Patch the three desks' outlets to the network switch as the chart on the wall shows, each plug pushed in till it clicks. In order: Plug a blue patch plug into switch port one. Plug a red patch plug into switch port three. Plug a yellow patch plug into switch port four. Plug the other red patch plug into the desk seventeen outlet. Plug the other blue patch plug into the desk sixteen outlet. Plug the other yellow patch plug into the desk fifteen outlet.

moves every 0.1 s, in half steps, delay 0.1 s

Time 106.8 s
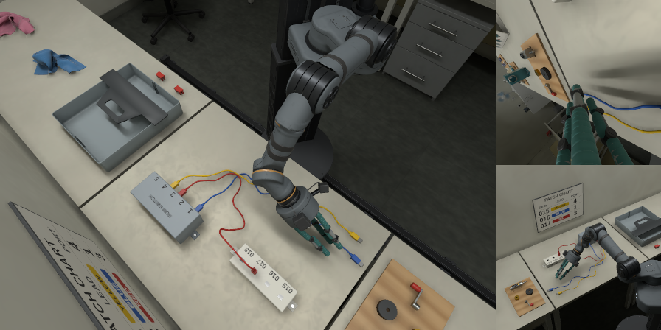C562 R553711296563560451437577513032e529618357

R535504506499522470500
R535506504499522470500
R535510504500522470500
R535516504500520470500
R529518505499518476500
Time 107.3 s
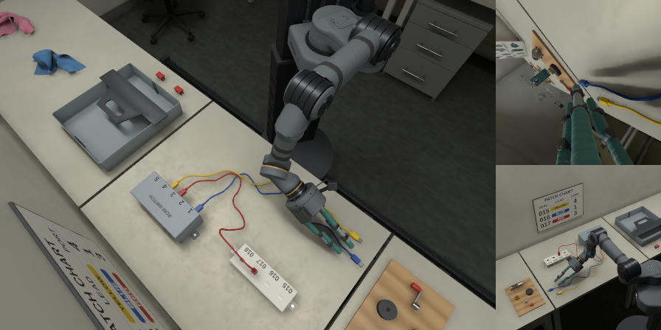C562 R562713297565542437465591523032e529629359

R519514504500512484500
R508508501501506490500
R502504500500502496500
hold
hold
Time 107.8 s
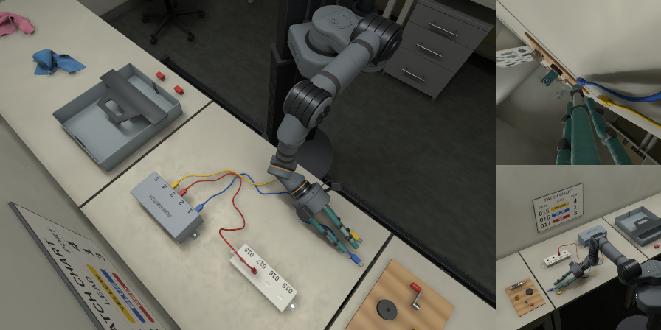C562 R566716298565534432477594525032e530634359

hold
hold
R503502494500502500495
R509504487
R515512476500502500500
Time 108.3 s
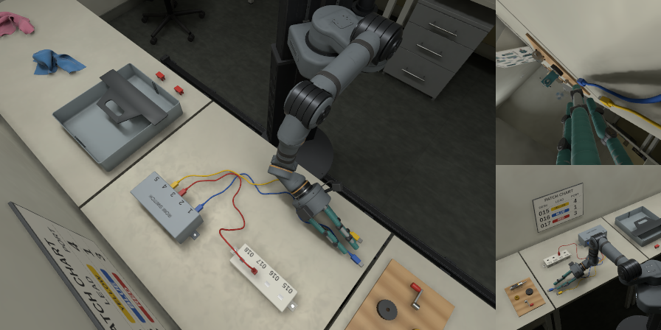C562 R567716297564534431477594525027e531634359

R517518470500504500500
R515520472500504502500
R510518481500504502500
R505516491
R502510496500502500482
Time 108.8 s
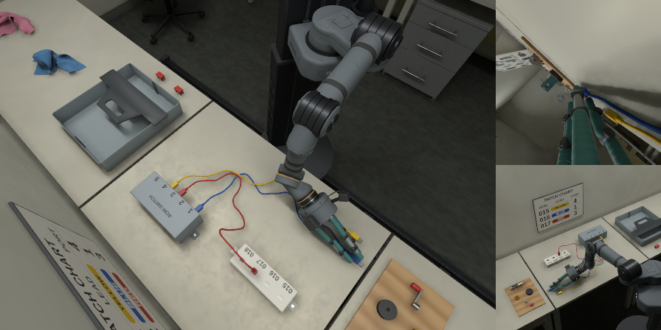C562 R570721291562534430477594526027e536639356

R498506498
R500504500
R500502500
hold
hold
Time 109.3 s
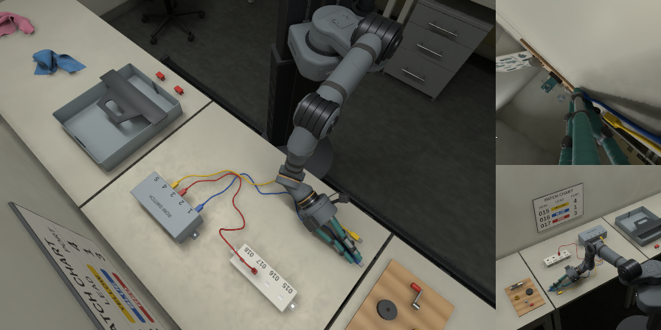C562 R570722291562534429478594526018e536640356

hold
hold
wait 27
R498490500500500502500
R496474498500498504500
R490454497501492510500
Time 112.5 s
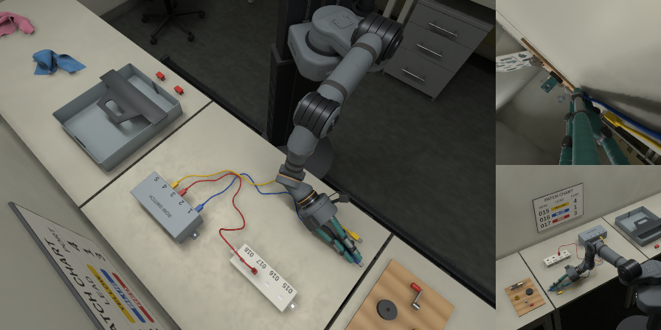C562 R570719290561535429476594526018e536637356

R481442494500486516500
R471448493501480524500
R467464492501476528500
R465482490500476530500
R465492490500478530500
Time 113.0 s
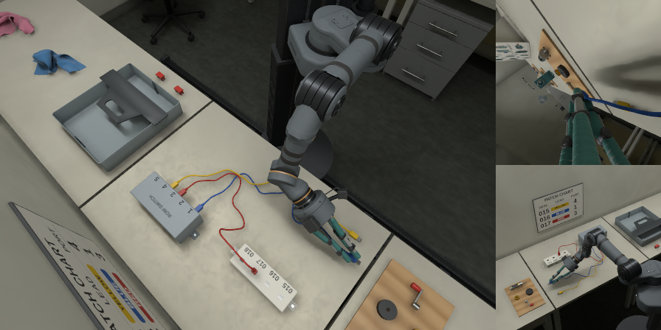C562 R562708289564550441452585520018e534620355

R465494490501478530500
R463494490501478530500
R463496490500478530500
R463496490500478530500
R463494490500476532500
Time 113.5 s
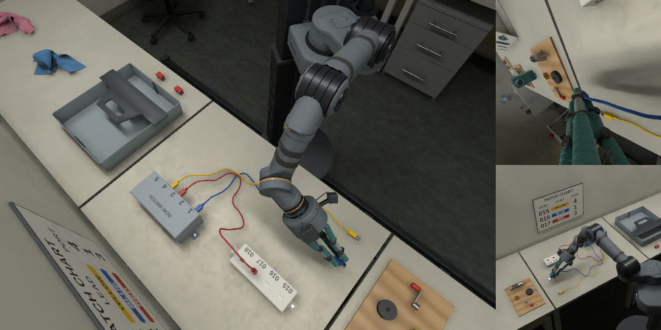C562 R552707286558567454427568507018e533614352

R463494490502476532500
R463494490501478530500
R463496490500478530500
R463494490500478530500
R463494490500478532500
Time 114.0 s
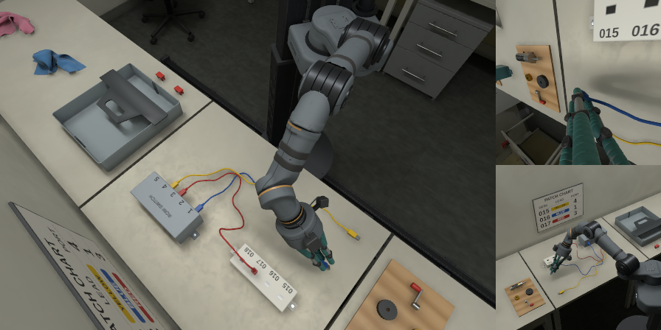C562 R542706284545582466411545490018e534609349

R463496490500478532500
R463494490501478530500
R463494490501476530500
R461494491502476532500
R463494490500478532500
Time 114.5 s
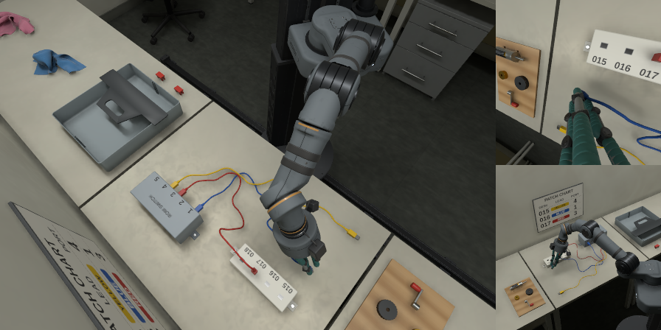C562 R532704281526593475406518470018e537607346

R462494488500478530500
R462494488500478530500
R461494491502478532500
R463492490500478532500
R462492488500478532500
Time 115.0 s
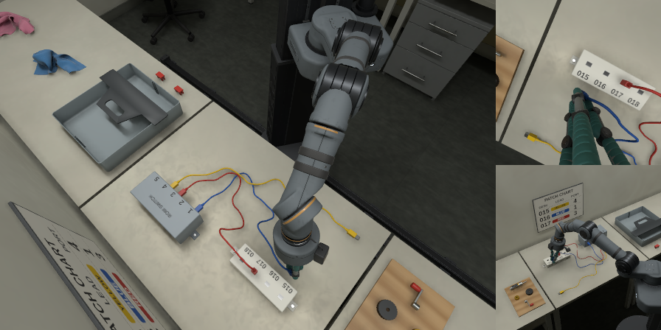C562 R521702278504597478413492451018e541607345

R460498487501476530500
R460506485501478530500
R458514485500478530500
R462516482499480528500
R470510487501486522500
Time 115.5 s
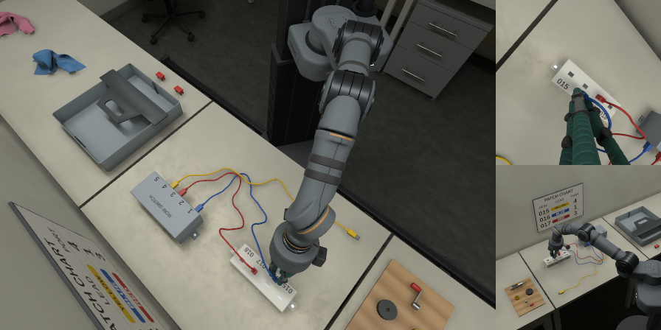C562 R510704274482596477431471434018e543610342

R481506492500490514500
R491502495
hold
R500500500
hold
hold
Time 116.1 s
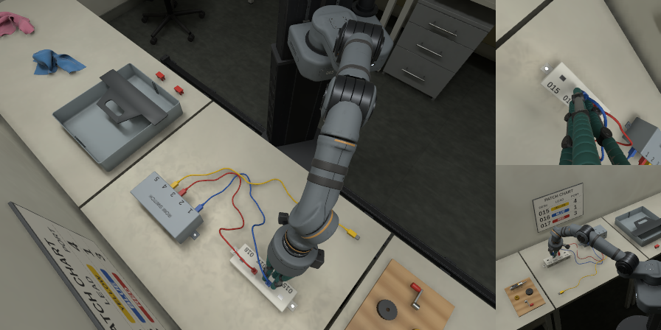C562 R508705273477594476436467431018e544611342

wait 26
R498506502500500502500
R498512504
R498514504500500502500
R498514504500500502500
R498510502
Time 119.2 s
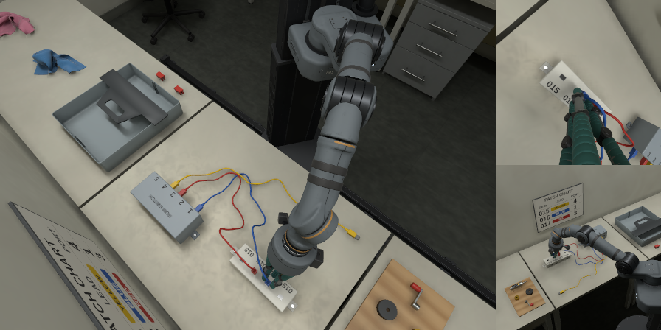C562 R508707274476594476436466431018e545612342

R500508498
R500506496
R500506496
R498508498
R498512500
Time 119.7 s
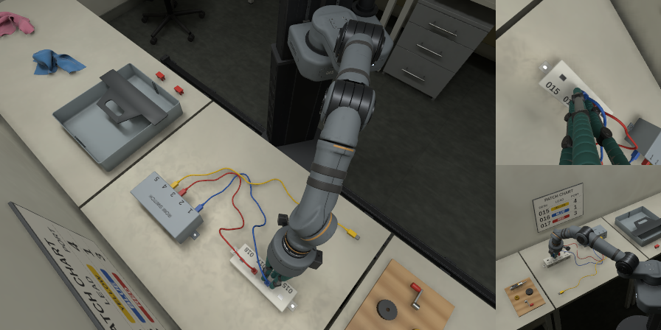C562 R507709274476594476436466431018e544614341

R498516500
R498522500
R498524500
R498528500
R498528500
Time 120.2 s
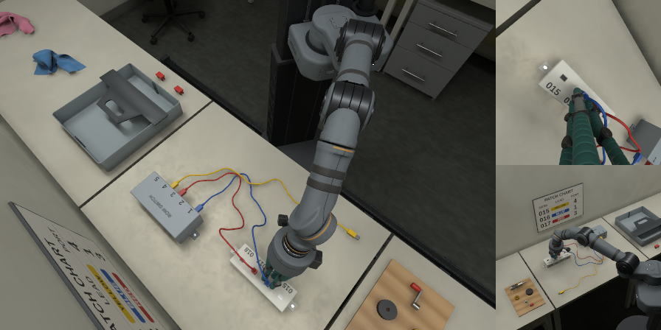C562 R508711274475594475436465431018e544616341

hold
R498514500
R498508500
R498504500
R498500500
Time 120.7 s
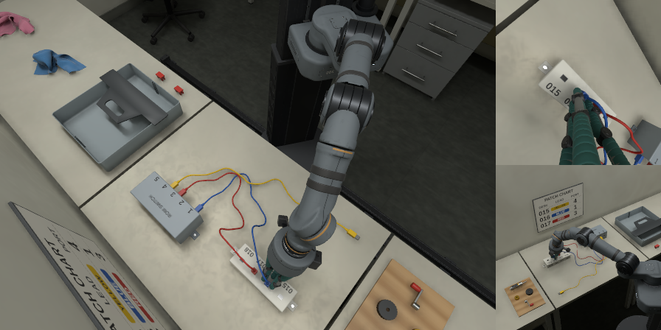C562 R507712274476594475436465431018e544616341

R498498500
hold
hold
hold
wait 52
R500498500500500502514
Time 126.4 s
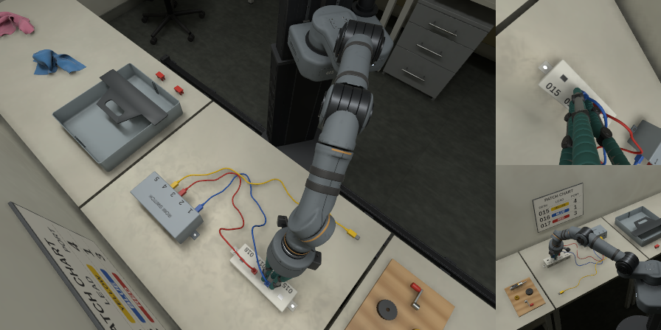C562 R507712274476594476436466431018e544616341

hold
hold
R500502502
hold
hold
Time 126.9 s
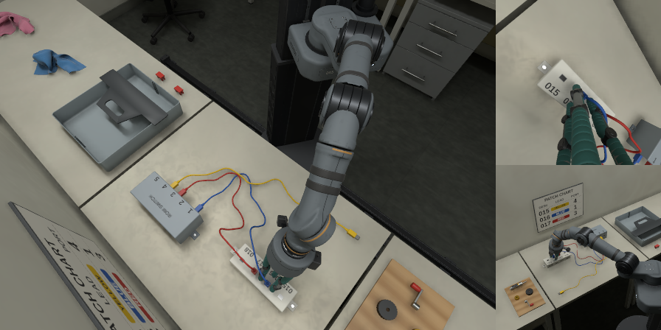C562 R507712274475594476436466431032e544616341

R502500500
R507496505e508498503
R514492513e515486508
R525486525500502498500e522472516
R534482534500502496500
R539484538501506490500
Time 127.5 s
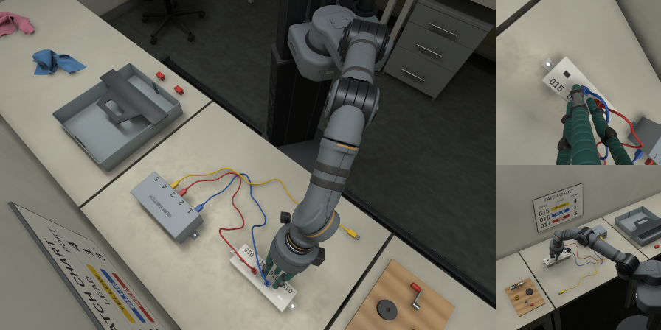C562 R511710278476594476435466432032e549610344

R538488536502512484500
R534498530503518477500
R533504526503520471500
R531508525502520468500
R531506523502520468500
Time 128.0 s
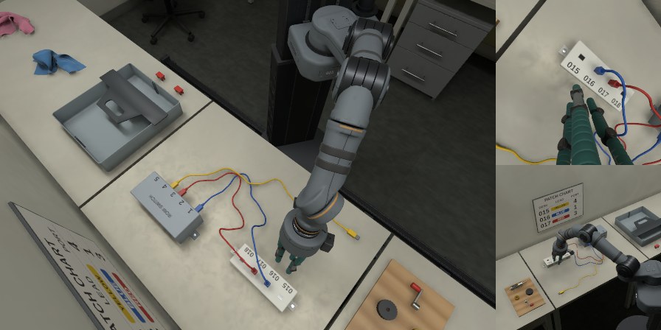C562 R521708286491597479422480441032e547604347

R531504523502522468500
R535504524502522468500
R533506524502520468500
R533506522502520468500
R531504523502522470500
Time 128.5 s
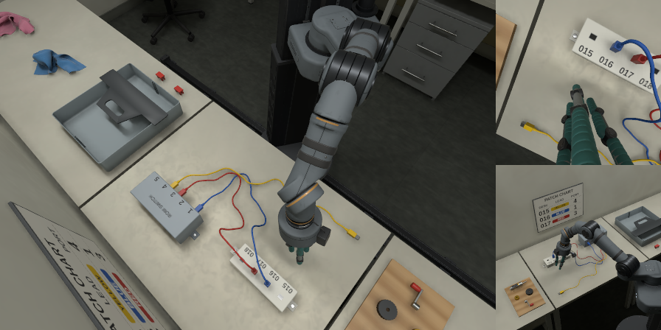C562 R530710292515597480410505458032e541603349

R531504523502522470500
R533504522500520468500
R531504523500520468500
R531504523502520470500
R533502522502520470500
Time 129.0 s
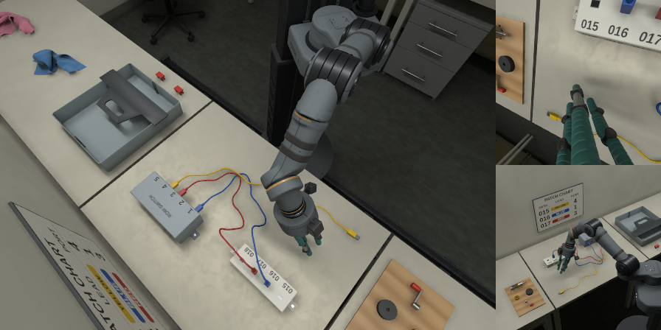C562 R538711298538589476408532476032e534604352

R535502522502520468500
R533502522500520468500
R531504523500522470500
R531502523502522470500
R533502522502520470500
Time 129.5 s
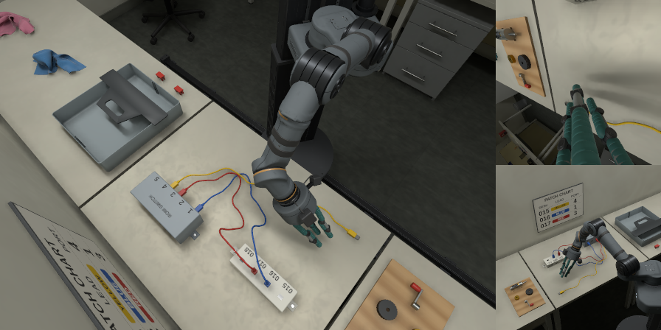C562 R547711304556576467418557495032e529608356

R531502521502520470500
R531502521502520468500
R531502523500520468500
R531502521500520470500
R531502521502520470500
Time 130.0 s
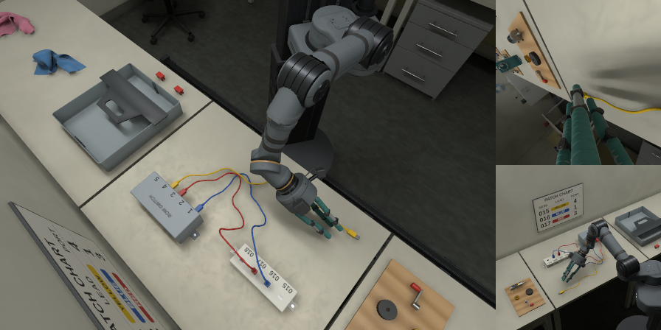C562 R555712310568559456438578509032e523615360

R531504521502520470500
R529506521502522470500
R529512521500520470500
R526518519501518474500
R518518514502514480500
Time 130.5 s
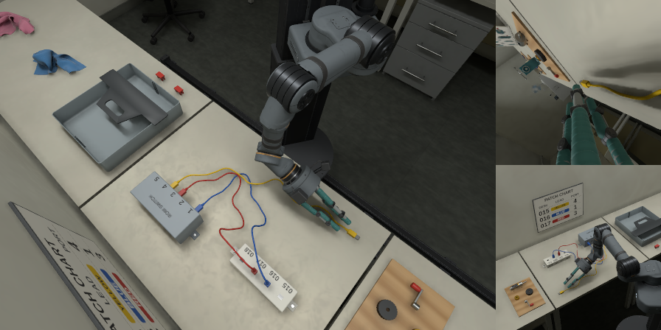C562 R563714315572540443465592520032e518628363

R511510509501508488500
R504504504
R502502502500500498500
hold
hold
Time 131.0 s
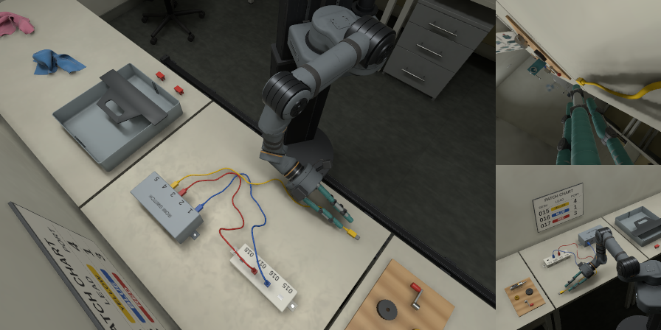C562 R565716317572534439474594522032e517632364

R503502494500500500495
R509504487
R517510476
R521516469500502502500
R517518474
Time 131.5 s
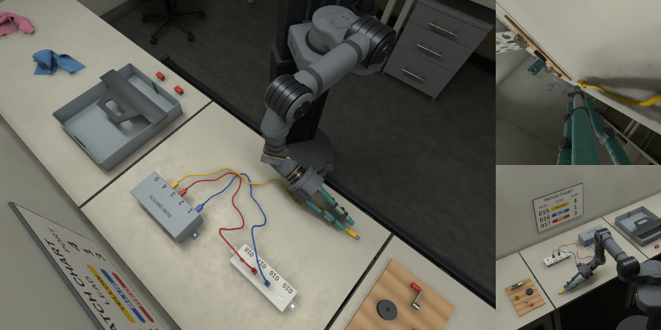C562 R568717313572534439474594522027e521634361

R512518482
R507516491502502500500
R504510496502502500482
R500506500
hold
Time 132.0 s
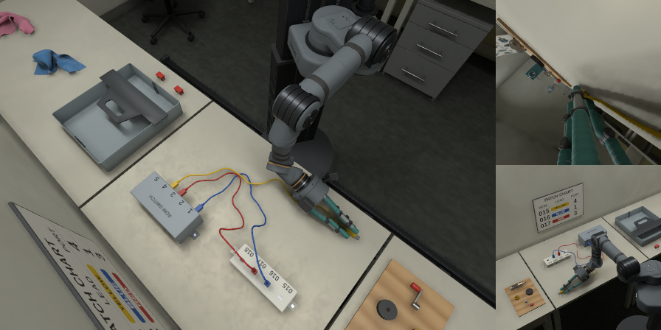C562 R570721309571535439474594523025e524637359

R498502500
hold
hold
hold
hold
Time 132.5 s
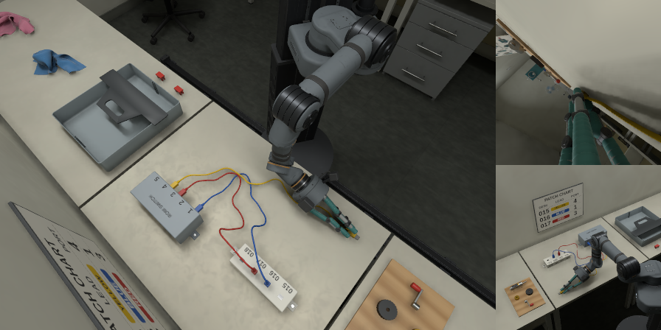C562 R570722310571535439474594523018e524637359

hold
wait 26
R500490498
R498476496498498504500
R491456493499492510500
R484444488500488516500
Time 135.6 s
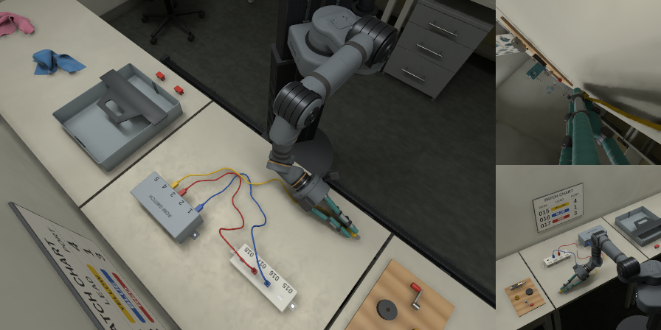C562 R569717309571537440470593522018e524631359

R478450480499482522500
R473464475497478527500
R469478473497478529500
R469490473500480530500
R469494473500480530500
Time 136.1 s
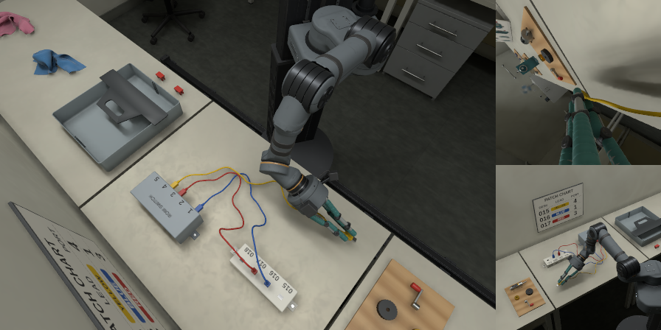C562 R562708303569554453445582513018e528614356

R469496473498480530500
R469496473498480530500
R469496473498480530500
R469494473498480530500
R467494474498480530500
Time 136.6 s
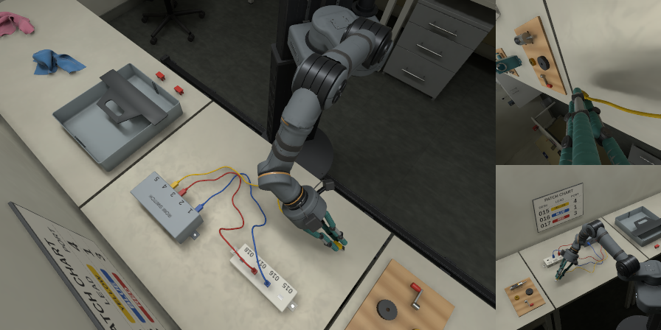C562 R554707296560572464423564499018e532608353

R467494474498478530500
R469496473500478530500
R466496472500480532500
R466494472498480532500
R469494473498480530500
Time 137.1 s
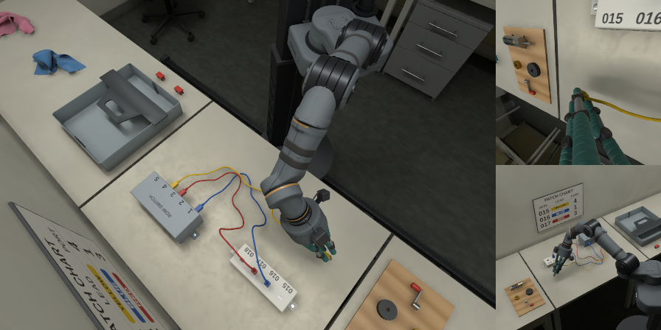C562 R544706289543586474410539481018e536605348

R469494473498480530500
R466494472498478530500
R466494472498478530500
R467494474498480530500
R467494474498480530500
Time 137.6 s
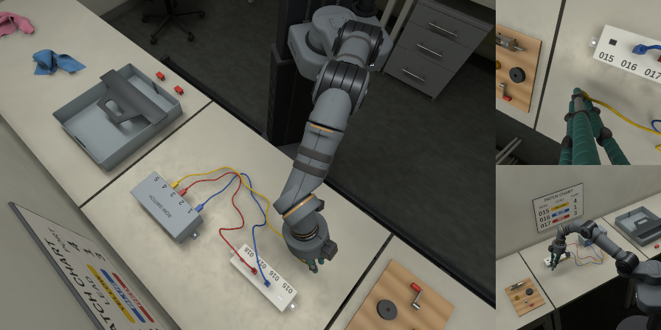C562 R536704281522595479408513463018e540606345

R466494472498480530500
R466494472500480532500
R466492472500478532500
R466494472498478530500
R464500470498480530500
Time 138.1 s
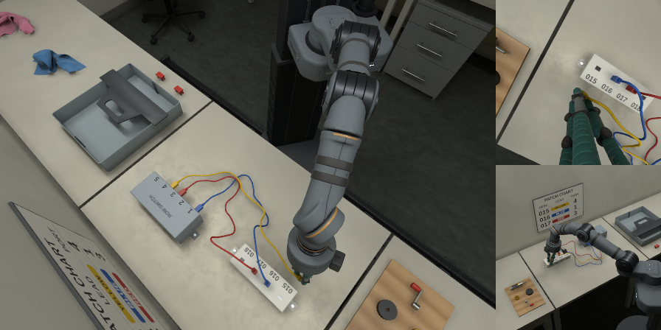C562 R526702274499598480417488445018e545609341

R464504466498480530500
R464512466498480530500
R466516468497480529500
R475512477498486520500
R484504486497492512500
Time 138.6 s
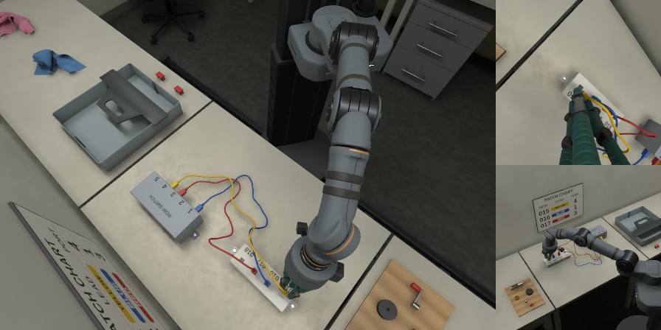C562 R518705266478595477434468432018e548617338

R491502493499496506500
hold
hold
hold
hold
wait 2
